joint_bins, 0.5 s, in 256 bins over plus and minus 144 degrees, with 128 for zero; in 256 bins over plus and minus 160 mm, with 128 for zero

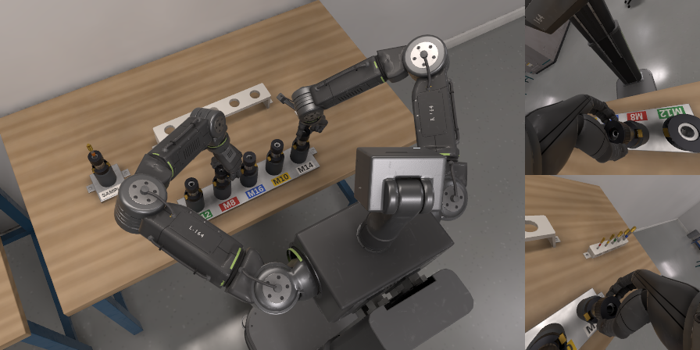R joints 120 26 -132 112 95 -73 149, 465 -136 154, -9 28 -96, 29 -91 -29, 32, tips 13 15 104, 20 59 105, 5 61 105, -8 35 47, -18 35 43. L joints 105 36 -116 99 121 -72 -96, 461 135 154, 25 15 -96, 81 51 29, 32, tips 12 -16 105, 20 -61 105, 5 -61 105, -8 -35 48, -18 -34 43. Torso joints 773. Base. Camera -79 367 1284, 38 -26 -89, -48 -87 5

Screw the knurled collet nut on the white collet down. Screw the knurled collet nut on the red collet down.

128 128 127 128 128 129 129 55 128 128 128 128 128 128 128 128 128 127 129 127 128 129 128 131 126 124 128 131 130 125 56 128 128 128 128 128 128 128 128 128 128 128 128 128 128 128 129 128 128 128
